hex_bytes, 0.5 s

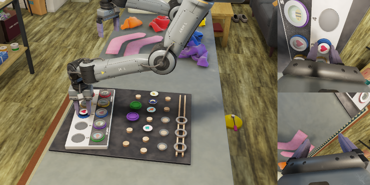R -156 622 1484, 0 100 0, -69 0 -73, 94. L -245 816 1079, 0 100 0, -100 0 1, 38. Base. Camera 859, 0 56 83, 100 1 0

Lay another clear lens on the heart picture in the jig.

8008008008008008000008008008008008008007FC800800800
